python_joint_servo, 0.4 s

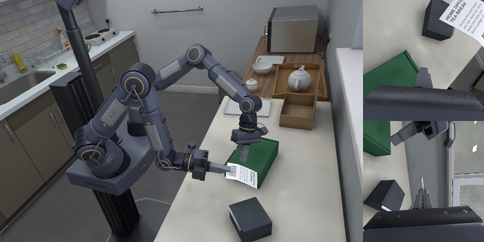R joints -33 55 -30 127 4 -73 -85, 556 -111 218, 98 14 -17, 17 1 99, 0. L joints 0 60 19 66 -16 60 -27, 585 34 148, -7 -36 -93, -71 -63 30, 0. Torso joints 579. Base. Camera 748 -770 899, -38 74 -55, 92 37 -14
right.servo_j([-0.567, 0.954, -0.519, 2.214, 0.070, -1.273, -1.490])
right.gripper.move(0.000)
left.servo_j([0.001, 1.052, 0.324, 1.155, -0.287, 1.041, -0.468])
left.gripper.move(0.000)
torso.move(0.579)
base.move(0.000, 0.000, 0.000)

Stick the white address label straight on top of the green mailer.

right.servo_j([-0.776, 1.120, -0.362, 2.046, 0.577, -1.200, -1.645])
left.servo_j([0.018, 1.041, 0.253, 1.024, -0.238, 1.166, -0.299])
